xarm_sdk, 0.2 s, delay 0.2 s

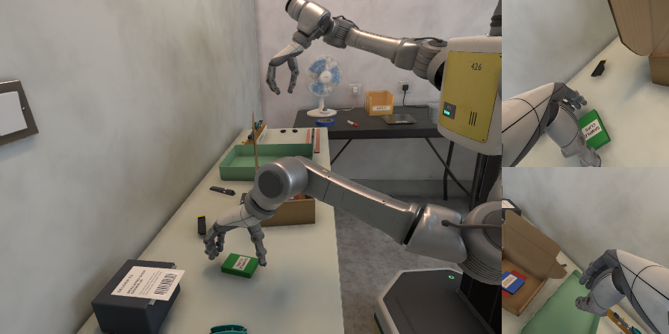R 597 -194 1105, 0 0 -100, 100 0 0, 24, tips 15 31 135, 25 71 135, 6 71 135, -11 72 131. L 749 280 819, 2 -1 -100, -93 37 -2, 97, tips 9 6 134, 25 -107 136, 7 -108 135, -11 -109 131. Base. Camera 678 844 1257, 5 -93 -38, -100 -2 -9
right.set_servo_cartesian([597.1, -194.3, 1104.9, 180.0, 0.0, 90.1])
right.set_gripper_position(197)
right.move_thumb(15.2, 30.6, 134.5)
right.move_index(24.6, 70.8, 135.1)
right.move_middle(6.4, 70.7, 135.2)
right.move_ring(-11.2, 71.6, 131.4)
left.set_servo_cartesian([749.4, 280.3, 818.7, -179.0, 0.1, -111.9])
left.set_gripper_position(797)
left.move_thumb(9.4, 5.5, 133.7)
left.move_index(25.2, -107.4, 135.8)
left.move_middle(6.7, -108.4, 135.1)
left.move_ring(-11.2, -108.6, 131.3)
base.move(0.0, 0.0, 0.0)

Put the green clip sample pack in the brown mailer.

right.set_servo_cartesian([597.3, -194.5, 1104.8, 180.0, 0.0, 90.1])
right.set_gripper_position(194)
right.move_thumb(15.4, 30.6, 134.6)
right.move_index(24.7, 71.0, 135.2)
right.move_middle(6.4, 70.9, 135.3)
right.move_ring(-11.2, 71.7, 131.4)
left.set_servo_cartesian([749.3, 280.4, 807.0, -179.0, 0.1, -111.9])
left.set_gripper_position(801)
left.move_thumb(9.3, 5.6, 133.7)
left.move_middle(6.6, -108.7, 135.0)
left.move_ring(-11.1, -108.5, 131.2)
